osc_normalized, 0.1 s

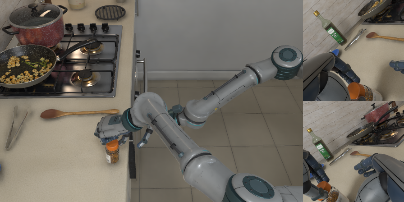R 672 240 82, 26 89 -39, 96 -28 0, 93, tips 15 -10 122, 21 103 119, 4 105 123, -13 105 119, -28 102 98. L 688 309 105, 12 3 -99, -91 -41 -12, 29, tips 16 -20 121, 23 -61 122, 6 -67 123, -8 -29 64, -17 -31 56. Camera 255 702 810, 42 -59 -69, -81 -59 1

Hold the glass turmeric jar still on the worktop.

[0.000, 0.000, 0.000, 0.000, 0.000, 0.000, -1.00, 0.000, 0.000, 0.000, 0.000, 0.000, 0.000, 0.000, 0.000, 0.000, 0.000, 0.000, 0.000, 0.000, 0.000, 0.000, 0.000, 0.000, 0.000, 0.000, 0.000, 0.000, 0.70, 0.000, 0.000, 0.000, 0.000, 0.000, 0.000, 0.000, 0.000, 0.000, 0.000, 0.000, 0.000, 0.000, 0.000, 0.000]
